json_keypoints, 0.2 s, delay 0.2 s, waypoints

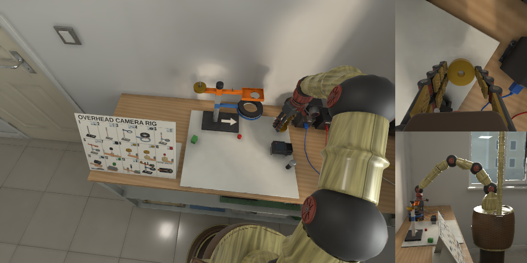R 709 10 889, 0 0 -100, 70 -71 0, 54. Camera 46 216 1730, 48 19 -86, 36 -93 0
{"arm": {"points": [708.7, 9.7, 1008.6, 683.0, 36.1, 888.4, 735.4, -16.8, 888.7]}}

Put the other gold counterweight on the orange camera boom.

{"arm": {"points": [669.7, 40.2, 1099.6, 647.0, 62.3, 979.6, 692.0, 17.7, 979.6]}}
